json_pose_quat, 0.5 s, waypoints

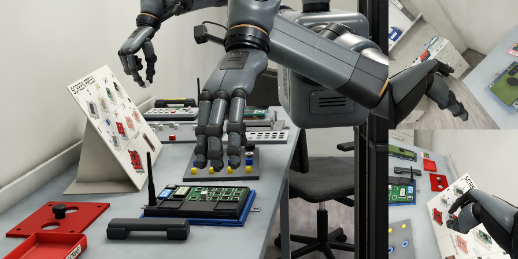R 473 -113 251, -15 3 -99, 78 62 -10, 4, tips 16 32 124, 25 61 125, 6 44 69, -13 41 61. L 283 597 248, -2 2 -100, -39 -92 -1, 96, tips 17 13 122, 29 -106 123, 6 -107 125, -18 -107 121. Base. Camera 297 1381 460, 4 -97 -23, -100 -2 -6
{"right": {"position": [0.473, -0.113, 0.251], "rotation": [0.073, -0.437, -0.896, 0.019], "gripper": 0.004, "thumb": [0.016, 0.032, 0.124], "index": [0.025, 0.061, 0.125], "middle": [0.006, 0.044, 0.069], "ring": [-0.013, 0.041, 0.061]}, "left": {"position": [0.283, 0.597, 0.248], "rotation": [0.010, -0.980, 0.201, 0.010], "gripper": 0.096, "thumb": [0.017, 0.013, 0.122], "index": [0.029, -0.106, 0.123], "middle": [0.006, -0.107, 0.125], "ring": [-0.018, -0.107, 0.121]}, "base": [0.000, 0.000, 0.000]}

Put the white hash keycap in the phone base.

{"right": {"position": [0.339, 0.044, 0.251], "rotation": [0.096, -0.320, -0.942, 0.036], "gripper": 0.000, "thumb": [0.018, 0.036, 0.123], "index": [0.025, 0.056, 0.124]}}
